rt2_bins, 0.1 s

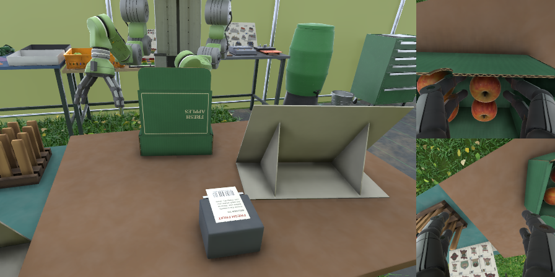R 580 -263 161, 33 -7 -94, 21 98 0, 126, tips 18 -74 146, 18 74 146, -18 74 147, -18 -74 147. L 567 50 40, 17 1 -98, -2 100 0, 68, tips 19 42 146, 18 -42 147, -18 -42 147, -18 42 147. Base. Camera 1497 42 486, -89 8 -45, 7 100 3

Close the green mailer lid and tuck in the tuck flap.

0 128 128 128 128 128 128 0 128 128 128 128 128 128 128 128 128 128 128 128 128 128 135 128 128 128 116 128 128 128 128 128 128 128 128 128 128 128 128 128 128 128
